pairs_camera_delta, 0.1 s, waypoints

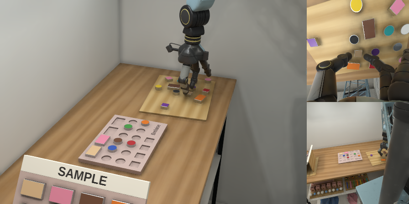R 138 -62 1542, -3 89 46, 48 -39 78, 33, tips 0 -29 176, 30 124 157, 0 27 178, -30 125 157. Camera 694, 3 -89 -46

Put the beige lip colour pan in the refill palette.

position x=-1 y=+13 z=+5 rotation rx=+0.0 ry=+0.7 rz=+0.2 grip=+1 thumb thumb_x=+0 thumb_y=+0 thumb_z=+0 index index_x=+0 index_y=+0 index_z=+0 middle middle_x=+0 middle_y=+0 middle_z=+0 ring ring_x=+0 ring_y=+0 ring_z=+0
